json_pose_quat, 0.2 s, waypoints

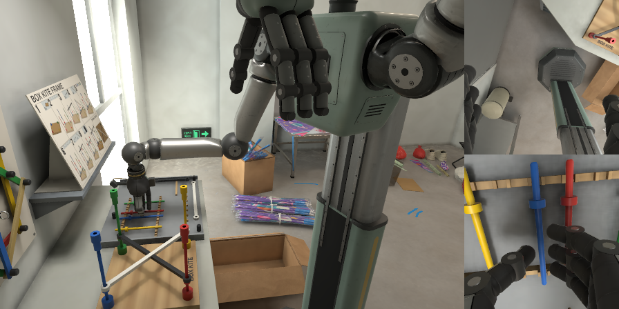R 495 -411 58, -4 -7 -100, -32 -94 8, 13, tips 0 -16 145, 23 14 147, 0 14 147, -23 15 147. L 441 259 603, 0 0 -100, 0 -100 0, 126, tips 0 76 145, 23 -74 147, 0 -74 147, -23 -74 147. Base. Camera 657 570 670, -44 -81 -38, -88 47 2
{"right": {"position": [0.495, -0.411, 0.058], "rotation": [0.037, 0.986, -0.165, -0.016], "gripper": 0.013, "thumb": [0.000, -0.016, 0.145], "index": [0.023, 0.014, 0.147], "middle": [0.000, 0.014, 0.147], "ring": [-0.023, 0.015, 0.147]}, "left": {"position": [0.441, 0.259, 0.603], "rotation": [0.001, -1.000, 0.000, 0.001], "gripper": 0.126, "thumb": [0.000, 0.076, 0.145], "index": [0.023, -0.074, 0.147], "middle": [0.000, -0.074, 0.147], "ring": [-0.023, -0.074, 0.147]}, "base": [0.000, 0.000, 0.000]}

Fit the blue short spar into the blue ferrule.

{"right": {"position": [0.497, -0.412, 0.057], "rotation": [0.038, 0.986, -0.165, -0.014], "thumb": [0.000, -0.017, 0.145], "index": [0.023, 0.015, 0.147], "middle": [0.000, 0.015, 0.147]}, "left": {"position": [0.440, 0.259, 0.603]}}
